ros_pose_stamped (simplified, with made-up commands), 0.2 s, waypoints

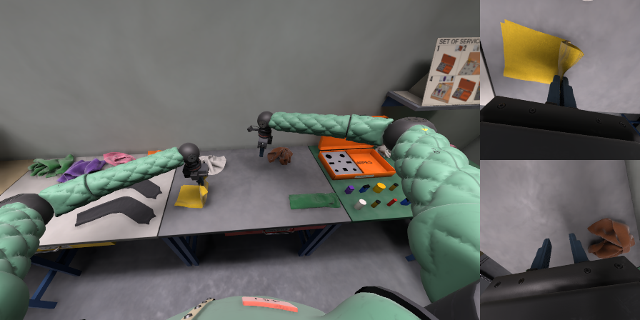R 827 -195 962, 0 0 -100, 94 -35 0, 35. L 669 148 918, -1 -8 -100, -7 -99 8, 4. Base. Head -5 44. Camera 148 -7 1581, 71 -6 -70, -9 -100 0
right_pose: {position: {x: 0.8268, y: -0.1952, z: 0.9621}, orientation: {x: -0.820, y: -0.572, z: 0.000, w: 0.002}}
right_gripper: {position: 0.0354}
left_pose: {position: {x: 0.6690, y: 0.1479, z: 0.9180}, orientation: {x: 0.999, y: -0.037, z: -0.001, w: 0.038}}
left_gripper: {position: 0.0038}
base: {forward: 0.0000, left: 0.0000, turn_left: 0.000}
head: {pan: -0.088, tilt: 0.767}

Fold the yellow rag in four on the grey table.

right_pose: {position: {x: 0.8268, y: -0.1954, z: 0.9620}, orientation: {x: -0.820, y: -0.572, z: -0.001, w: 0.002}}
left_pose: {position: {x: 0.6696, y: 0.1531, z: 0.9169}, orientation: {x: 0.998, y: -0.036, z: -0.002, w: 0.052}}
left_gripper: {position: 0.0000}
